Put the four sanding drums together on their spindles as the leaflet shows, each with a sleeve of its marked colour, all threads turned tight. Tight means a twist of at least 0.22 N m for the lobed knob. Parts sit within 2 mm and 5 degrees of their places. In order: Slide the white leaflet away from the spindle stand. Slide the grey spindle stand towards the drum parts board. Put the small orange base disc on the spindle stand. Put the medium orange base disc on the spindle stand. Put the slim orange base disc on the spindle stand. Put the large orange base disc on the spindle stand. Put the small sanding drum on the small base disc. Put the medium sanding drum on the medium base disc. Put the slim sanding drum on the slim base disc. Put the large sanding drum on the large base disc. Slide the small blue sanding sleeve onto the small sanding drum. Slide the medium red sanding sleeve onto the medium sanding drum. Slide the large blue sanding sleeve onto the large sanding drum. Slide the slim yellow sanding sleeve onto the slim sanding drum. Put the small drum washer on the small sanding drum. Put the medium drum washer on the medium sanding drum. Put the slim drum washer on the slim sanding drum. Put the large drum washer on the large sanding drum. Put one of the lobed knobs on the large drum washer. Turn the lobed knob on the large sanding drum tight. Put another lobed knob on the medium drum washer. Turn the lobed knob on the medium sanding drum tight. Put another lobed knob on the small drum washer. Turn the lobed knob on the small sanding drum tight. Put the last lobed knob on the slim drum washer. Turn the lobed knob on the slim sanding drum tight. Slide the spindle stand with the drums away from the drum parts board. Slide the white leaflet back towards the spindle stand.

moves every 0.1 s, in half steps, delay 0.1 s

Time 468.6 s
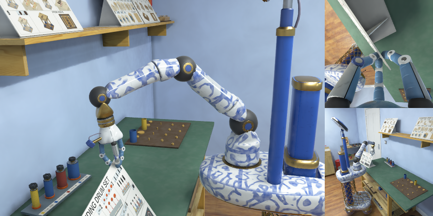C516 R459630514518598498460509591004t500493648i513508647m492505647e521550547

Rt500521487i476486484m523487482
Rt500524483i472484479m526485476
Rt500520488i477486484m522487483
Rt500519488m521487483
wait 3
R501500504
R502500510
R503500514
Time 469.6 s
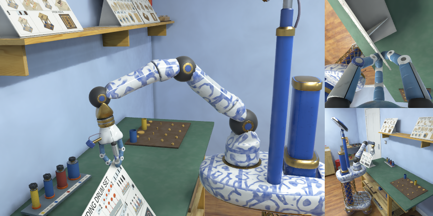C516 R459630515518598498460509591000t500496646i511507646m494504646e521550547

R506500517
R507500521
R511500526
R512500530
R513500534
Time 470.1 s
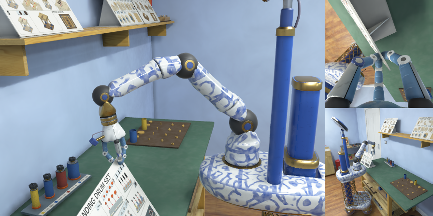C516 R461630520518598498460509591000t500496646i511507646m493503646e523547550

R513500538
R515500544
R516500548
R519500551t500521486i475484481m525487480
R519498553t500524484i473483478m528485477
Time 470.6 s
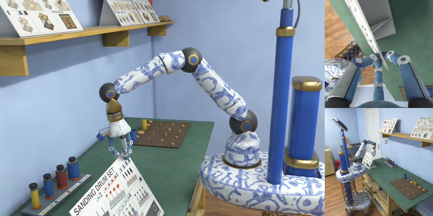C516 R465630531518598498460509591000t500496646i510507646m493502646e528543555

R520498557t500526482i471481475m530484473
R520500557502500500500
R520500557
R518498557
R521498559
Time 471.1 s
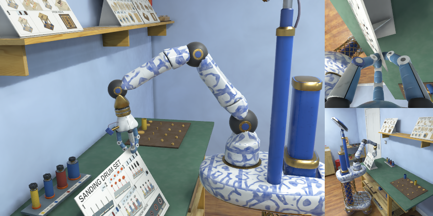C516 R470630546518598498460509591000t500496646i509507646m492502646e534538560

R521500559
R520500557
R520498555
R520498557
R521500559
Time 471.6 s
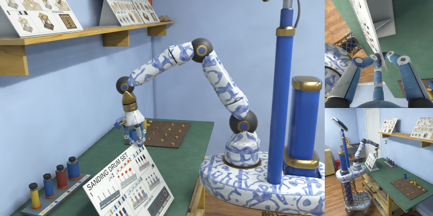C516 R476630561518598498460509591000t500496646i509507646m492502646e539535565

R520500557
R520498555
R520498557
R521500559
R520500557
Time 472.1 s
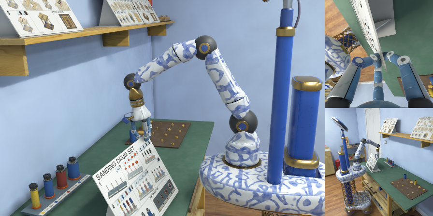C516 R481630575518598498460509591000t500496646i509508646m492502646e543533569

R520500557
R520500557
R520500555
R519498551
R518498549
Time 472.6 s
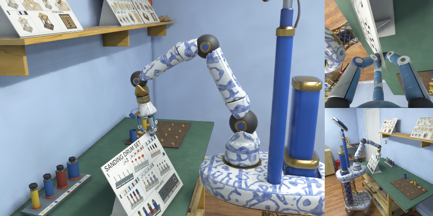C516 R486630590518598498460510591000t500496646i509508646m492501646e546532572

R515500546
R514500540
R511500534e508500517
R512498532
R511500528
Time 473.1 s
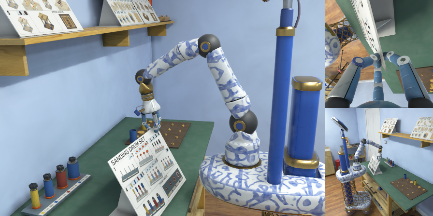C516 R491630602518598498460510591000t500496646i509508646m492501646e548532576

R508500523
R506500517
R505498513
R504498509
R502500508
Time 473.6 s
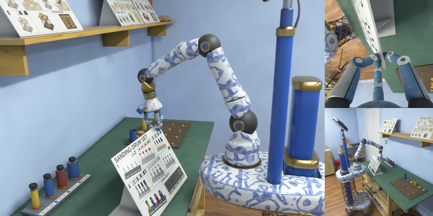C516 R493630607518598498460510591000t500496646i509508646m492501646e549532578

hold
Rt500520487i478485483m525488481
Rt500507496i492494495m509496495
Rt500499500i501500500m499500500
Rt500499500i501500500m499500500
Rt500499500i501500500m499501500
Rt500499499i502500499m499501499
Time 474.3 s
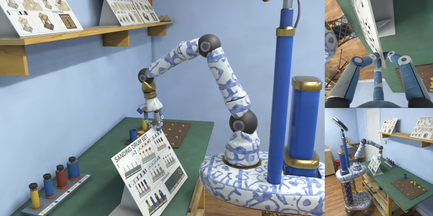C516 R493630608518598498460509591004t500494647i511509647m490503647e549532578

Rt500494499i505502499m496502499
Rt500487500i512504500m492506500
Rt500483500i515507500m488509500
Rt500485500i512505501m489508501
Ri506503501
Ri501500500m496503500
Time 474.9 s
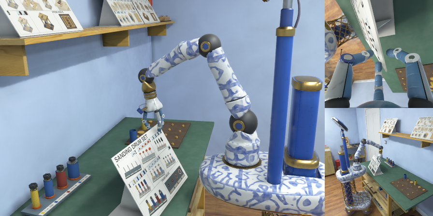C516 R493630608518598498460509591031t500478647i523514646m481510646e549532578

R498496500i498498500
R496490499
R490482500
R484472502
R478462503
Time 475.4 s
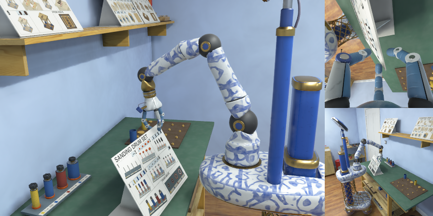C516 R492628608518598498460509591040t500472646i525514647m476514646e549532578

R476454502
R478458501
R482468500
R488480501
hold
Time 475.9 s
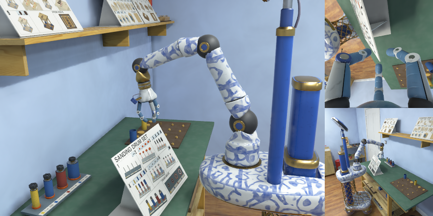C516 R486618608518598498460509591040t500472646i524514647m476514646e547533578

hold
Rt500499500i501501500
R502496501t500493500i505503500m495503500
R505488505t500488500i510506500m490506500
R511476510t500487500i512507500m488507500
R514468513
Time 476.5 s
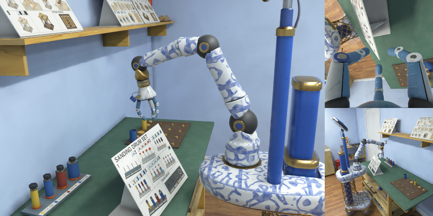C516 R486617609518598498460509591047t500468647i527515647m473515646e547533578

R516462517
R519460518
R518460516
R516462515
R511474510
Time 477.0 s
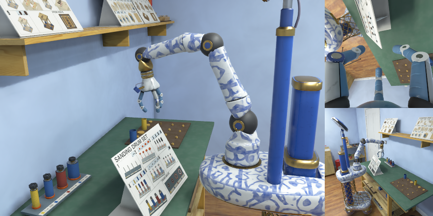C516 R490606613517598498460509591070t500457646i537521647m463521646e551531577

R508484506
R503492503
hold
hold
hold
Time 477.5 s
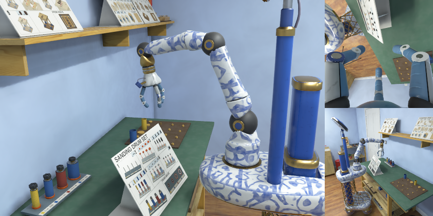C516 R492602615518598498460509591070t500457646i537522647m463521646e553531577

hold
hold
hold
hold
hold
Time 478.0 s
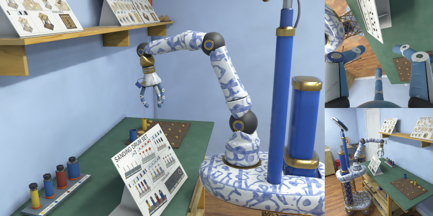C516 R492602615518598498460509591070t500457646i537522647m463521646e553531577

hold
hold
hold
hold
hold
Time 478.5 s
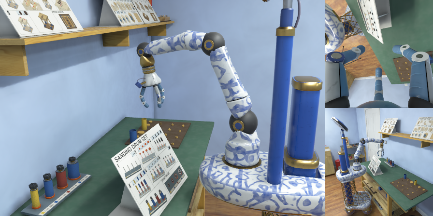C516 R492602615518598498460509591070t500457646i537522647m463521646e553531577

done
